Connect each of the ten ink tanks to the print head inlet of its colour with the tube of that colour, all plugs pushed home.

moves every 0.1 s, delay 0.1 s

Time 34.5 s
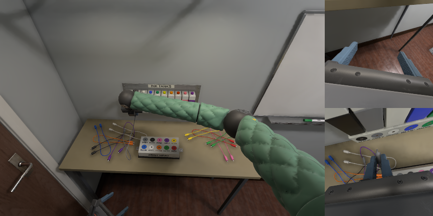C541 R461662431502588547600500497013e576608356 L448715327552550569580500440100e375652176

R501502505500501500500
hold
hold
hold
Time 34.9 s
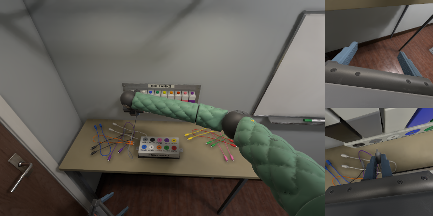C541 R462664433502588547600500496013e576608356 L448715327552550569580500440100e375652176

hold
R501498499
R500498499
hold
hold
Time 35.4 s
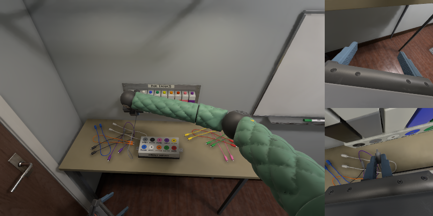C541 R461664434502588547600500496013e576608356 L448715327552550569580500440100e375652176

hold
R502498506500502500500
R503499511500504500500
R502499510
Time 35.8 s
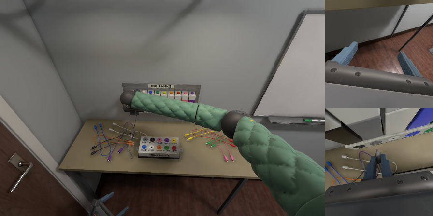C541 R462664436504589546600500493013e574608357 L448715327552550569580500440100e375652176

R502499507 L500499499
R502498506501500500500
R501498505
R501497507502500500500
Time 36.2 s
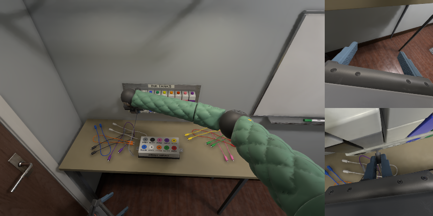C541 R462664439504588546600499492013e573608357 L448715327552550569580500440100e375652176

R502497510e494495502
R503498508502500500500
hold
L501499500
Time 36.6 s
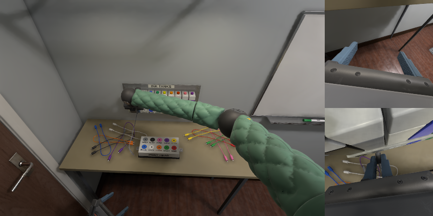C540 R462664441504588546600499492012e572607358 L448715328552550569580500440100e375653177

hold
R503498507
R503498509503500500500
R504498511504500500500
R504498511505500500500
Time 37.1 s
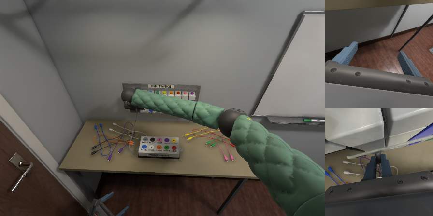C540 R462664442504588547600500493013e572607358 L448715328552550569580500440100e375653177

R504497513
hold
hold
hold
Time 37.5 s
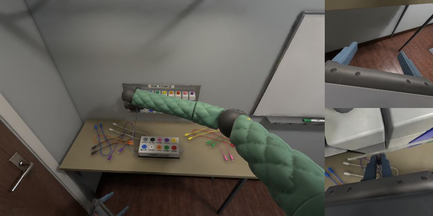C540 R462664443504588548600500493013e572607359 L448715328552550569580500440100e375653178

hold
hold
hold
R504498504501501500500
R503498499499501500500
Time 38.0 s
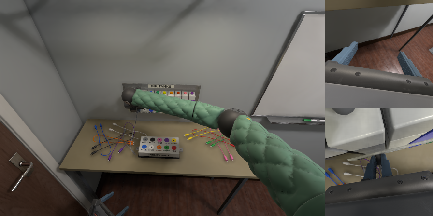C540 R462664443504588548600500493013e572607358 L448715328552550569580500440100e375653177

R503498498
R503498498500500500513
hold
hold
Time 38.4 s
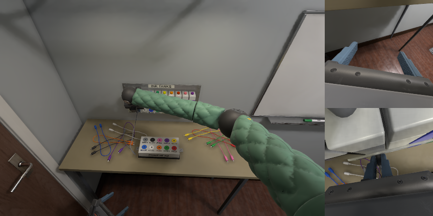C541 R463664441503588546600500493025e573607357 L448715327552550569580500440100e376652176

hold
R500497498
R500493493
R500486488
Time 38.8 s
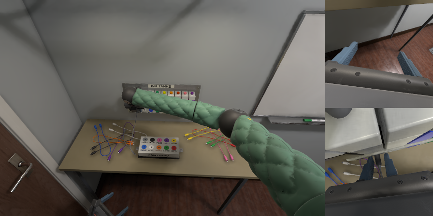C541 R462663441504588547600500493026e573607357 L448715327552550569580500440100e375652176

R499480486
R496478485501500500500e498492504
R485485481502498500500e490495503
R472496475503496500500e482501501
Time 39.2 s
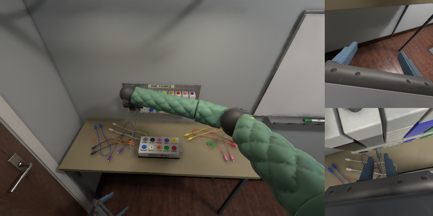C541 R461657436504588547600500493026e574605358 L448715327552550569580500440100e375652176

R466514474503495500500
R465528477504495500500
R469538482505494500500
R475541486505494500500e477519491
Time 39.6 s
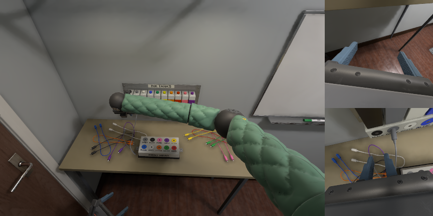C541 R446664426500585552600500501026e565610356 L448715327553550569580500440100e375652176

R483542490504494500500e481518491
R487539494504495501500e483517491
R492534497503496501500e487515492
R495527500502497501500
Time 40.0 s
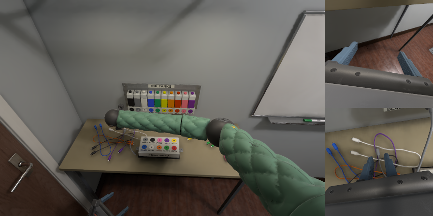C541 R439682423496582557600500508026e560617352 L449715327552550569580500440100e376653176

R497519501502497500500
R499510501
R500504501
hold
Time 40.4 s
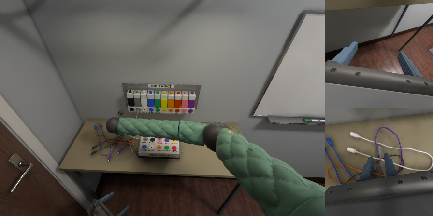C541 R437689424494581559599499511026e558620351 L448715327552550569580500440100e376652176

hold
hold
hold
R501501504498501500492
R501506510496501500500
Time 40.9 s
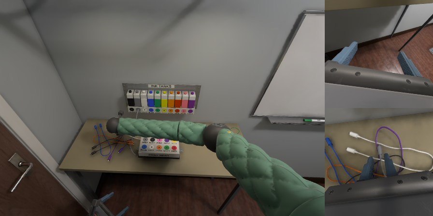C541 R437690425494581558599499511024e557620351 L448715327552550569580500440100e376652176

R501510514495502500500
R501513513494502500500
R500514509495502500500
R501513505496501499500e482501498
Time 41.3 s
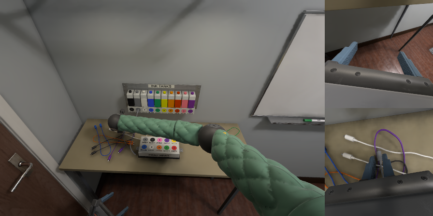C541 R437695430496585552600500509018e553620350 L448715327552550569580500440100e376652176

R501511502e486500498
R501507502
R501505500
R501502499
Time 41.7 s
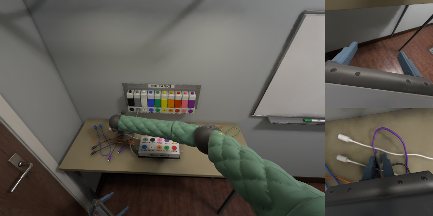C541 R437701431497587550600499508018e549621349 L449715327552550569580500440100e376652176

R501500499
hold
R501498499500500501482
hold
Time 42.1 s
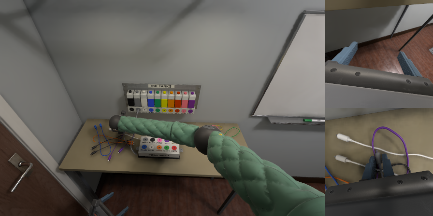C541 R437701431496587550600499508018e549621349 L449715327552550569580500440100e376652176

hold
hold
hold
hold
R501487499499499500500
